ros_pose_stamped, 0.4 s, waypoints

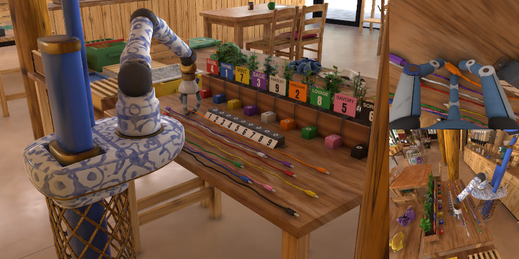R 491 352 836, 0 4 -100, 2 -100 -4, 30, tips 0 -30 147, 17 10 147, -17 10 147. Base. Camera -537 -1203 1505, 52 77 -38, 82 -57 -4
pose: {position: {x: 0.4911, y: 0.3515, z: 0.8361}, orientation: {x: -1.000, y: -0.012, z: 0.002, w: 0.021}}
gripper: {position: 0.0300}
thumb: {thumb_x: 0.0000, thumb_y: -0.0304, thumb_z: 0.1466}
index: {index_x: 0.0168, index_y: 0.0096, index_z: 0.1469}
middle: {middle_x: -0.0168, middle_y: 0.0095, middle_z: 0.1469}
base: {forward: 0.0000, left: 0.0000, turn_left: 0.000}

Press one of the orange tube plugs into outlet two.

pose: {position: {x: 0.4906, y: 0.3518, z: 0.8341}, orientation: {x: -1.000, y: -0.012, z: 0.002, w: 0.019}}
gripper: {position: 0.0220}
thumb: {thumb_x: 0.0000, thumb_y: -0.0289, thumb_z: 0.1461}
index: {index_x: 0.0122, index_y: 0.0069, index_z: 0.1470}
middle: {middle_x: -0.0122, middle_y: 0.0069, middle_z: 0.1470}
base: {forward: -0.0001, left: -0.0002, turn_left: 0.000}
